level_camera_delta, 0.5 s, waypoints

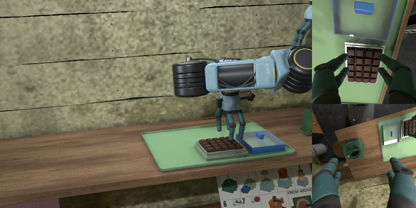R 553 192 1357, 0 100 0, -100 0 2, 112, tips 19 -66 131, 19 66 131, -19 66 131, -19 -66 131. L 236 464 1239, 2 100 1, 29 1 -96, 66, tips 19 40 131, 19 -43 131, -19 -44 131, -19 44 131. Base. Camera 535, -1 28 96, 100 4 0

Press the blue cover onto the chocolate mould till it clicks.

R500500500500500500500t500500500r500500500 L563484520499396501476t500489500i500514500m500514500r500486500 B500500500
